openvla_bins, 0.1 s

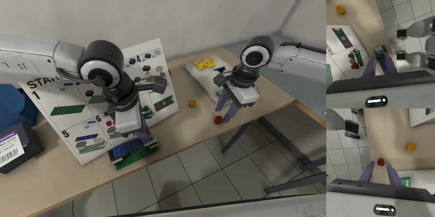R 232 23 541, 0 62 78, -19 -77 61, 48. L -57 79 435, 16 58 80, 21 77 -61, 30. Base. Head -6 52. Camera 1292, 0 -62 -78

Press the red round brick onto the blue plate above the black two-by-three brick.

128 128 128 128 128 128 95 129 129 129 128 128 128 32 128 128 128 128 128
